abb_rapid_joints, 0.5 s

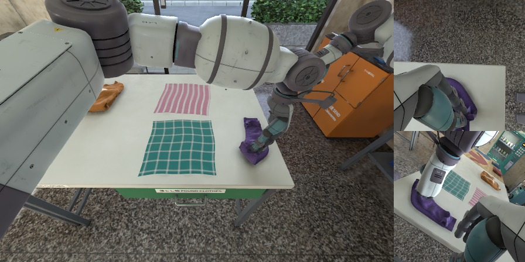R joints 126 63 -90 84 126 -80 -73, 742 -377 937, 0 1 -100, -3 100 0, 31, tips 21 32 153, 30 83 155, 6 84 154. L joints 131 1 -101 92 101 -84 35, 547 -204 860, -41 56 -72, -42 59 69, 0, tips 20 -47 154, 30 -64 155, 6 -62 153. Torso joints 328. Base. Head 0 48. Camera 244 0 1276, 67 0 -74, 0 -100 0
T_ROB_R: MoveAbsJ [125.9,62.5,-89.7,83.7,126.1,-80.0,-73.1], vmax, fine, tool0;
T_ROB_R: g_MoveTo 30.9;
T_ROB_R: Set_thumb [21.1,32.2,153.0];
T_ROB_R: Set_index [29.6,83.2,154.6];
T_ROB_R: Set_middle [5.5,83.9,154.4];
T_ROB_L: MoveAbsJ [130.7,1.2,-101.2,92.1,100.6,-84.3,34.8], vmax, fine, tool0;
T_ROB_L: g_MoveTo 0.0;
T_ROB_L: Set_thumb [20.2,-47.1,153.9];
T_ROB_L: Set_index [29.9,-64.0,155.3];
T_ROB_L: Set_middle [6.2,-62.2,153.3];
Set_torso [328.0];
Set_base [0.0,0.0,0.0];
Set_head [0.1,48.0];

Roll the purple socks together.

T_ROB_R: MoveAbsJ [125.9,62.5,-89.7,83.8,126.1,-80.1,-73.1], vmax, fine, tool0;
T_ROB_R: Set_thumb [21.1,32.3,153.0];
T_ROB_R: Set_index [30.0,83.5,154.2];
T_ROB_R: Set_middle [5.8,84.3,153.8];
T_ROB_L: MoveAbsJ [125.6,-4.9,-99.3,80.4,101.8,-95.5,30.1], vmax, fine, tool0;
T_ROB_L: Set_thumb [25.8,-82.9,138.2];
T_ROB_L: Set_index [28.4,-39.8,144.5];
T_ROB_L: Set_middle [6.8,-53.2,148.5];
Set_base [0.0,0.1,0.0];
